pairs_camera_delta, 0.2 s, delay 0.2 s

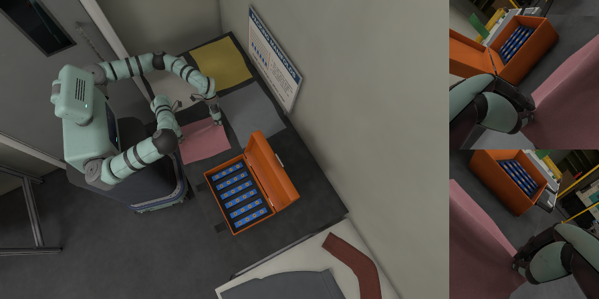R -211 -57 1332, 8 34 94, 41 85 -35, 0, tips 15 39 102, 19 47 105, 4 44 103. L -38 -135 1346, 8 35 93, -42 -84 35, 0, tips 13 -40 102, 19 -47 105, 4 -45 104. Base. Camera 1319, -7 -33 -94

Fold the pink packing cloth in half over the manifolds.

R: position x=+0 y=-12 z=-36 rotation rx=-2.4 ry=+0.8 rz=-1.2 thumb thumb_x=+1 thumb_y=+21 thumb_z=-12 index index_x=-2 index_y=-19 index_z=-9 middle middle_x=+0 middle_y=-5 middle_z=-3 | L: position x=-1 y=-15 z=-35 rotation rx=-2.5 ry=+0.7 rz=-1.0 thumb thumb_x=+4 thumb_y=-20 thumb_z=-11 index index_x=-3 index_y=+19 index_z=-9 middle middle_x=+0 middle_y=+8 middle_z=-4 | base forward=+0 left=+0 turn_left=+0.0
